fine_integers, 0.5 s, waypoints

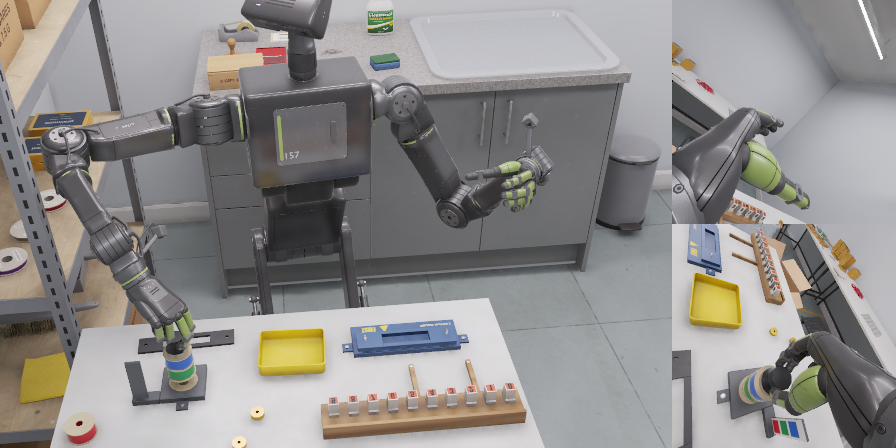R 467 -345 988, -1 0 -100, 70 71 0, 28, tips 16 26 124, 24 68 125, 6 69 125, -10 40 65, -21 39 59. L 431 292 1227, 24 -97 9, -92 -26 -29, 96, tips 15 12 123, 21 -106 124, 4 -106 125, -13 -107 122, -28 -104 102. Base. Camera 1606 -220 2023, -80 14 -58, 19 98 -3
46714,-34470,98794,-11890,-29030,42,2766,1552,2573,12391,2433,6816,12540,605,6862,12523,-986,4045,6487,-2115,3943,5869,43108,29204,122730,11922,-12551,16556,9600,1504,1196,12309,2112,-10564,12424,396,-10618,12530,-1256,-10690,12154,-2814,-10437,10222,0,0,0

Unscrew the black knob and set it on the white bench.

46733,-34473,98761,1548,-31313,64,1166,1951,6310,10797,2149,4576,11835,545,4708,11614,-974,4014,5915,-2035,3942,5511,43180,29219,122700,11914,-12548,16564,9600,1503,1195,12310,2112,-10562,12425,396,-10616,12531,-1257,-10692,12153,-2814,-10436,10223,-1,0,0
